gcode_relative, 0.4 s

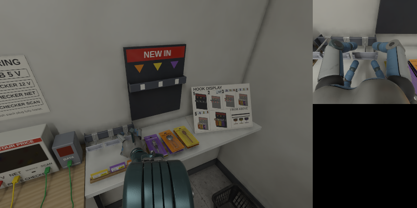R 555 312 97, 87 39 -29, 10 -73 -67, 63, tips 0 -41 158, 41 0 158, 0 41 158, -41 0 158. Base. Camera 30 165 608, 87 1 -50, 1 -100 0

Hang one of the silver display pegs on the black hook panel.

G91 G1 X45.4 Y20.1 Z-8.6 A3.5 B-8.0 C-0.6 S63.5
